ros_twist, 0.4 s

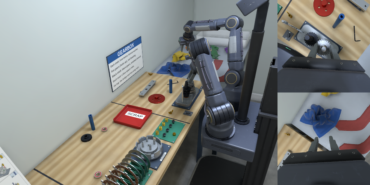R 497 -454 205, 26 -31 -91, -76 -64 0, 37. L 338 -125 128, 35 21 -91, 51 -86 0, 40. Base. Camera -96 1165 860, 47 -71 -52, -86 -51 -9

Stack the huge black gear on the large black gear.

right_twist: {linear: {x: -0.003, y: 0.048, z: -0.009}, angular: {x: 0.00, y: 0.00, z: 0.00}}
right_gripper: {position: 0.037}
left_twist: {linear: {x: 0.004, y: 0.010, z: 0.051}, angular: {x: 0.00, y: 0.00, z: 0.00}}
left_gripper: {position: 0.042}
cmd_vel: {linear: {x: 0.000, y: 0.000}, angular: {z: 0.000}}
